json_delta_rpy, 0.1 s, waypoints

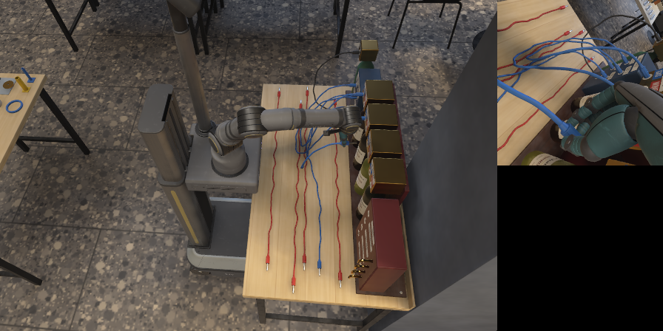R 487 35 313, 14 -25 -96, 1 97 -25, 10, tips 13 27 105, 19 49 106, 4 51 105. Base. Camera 270 -793 1476, -9 52 -85, 100 8 -5

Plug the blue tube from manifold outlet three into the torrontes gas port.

{"arm": {"position": {"x": 10.9, "y": 0.1, "z": -0.3}, "grip": 0.00, "thumb": {"thumb_x": 2.3, "thumb_y": 15.9, "thumb_z": -5.2}, "index": {"index_x": -1.6, "index_y": -11.5, "index_z": -4.2}, "middle": {"middle_x": 0.1, "middle_y": -4.0, "middle_z": -1.7}}, "base": {"forward": 0.0, "left": -1.0, "turn_left": 0.0}}
